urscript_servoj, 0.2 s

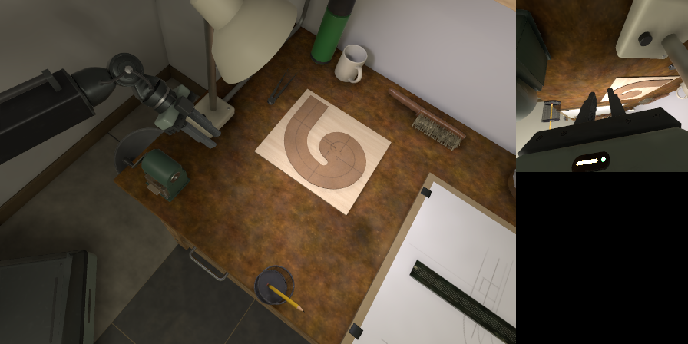R joints -31 261 -45 -66 -115, 895 310 99, 68 -35 -65, 43 90 -4, 26. Torso joints 665. Camera 877 -96 809, 16 38 -91, 98 -16 10
servoj([-0.5364, 0.261, -0.7845, -1.1547, -2.0024])
rq_move(195)
set_torso([0.665])

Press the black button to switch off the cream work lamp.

servoj([-0.5827, 0.264, -0.7082, -1.1214, -2.0561])
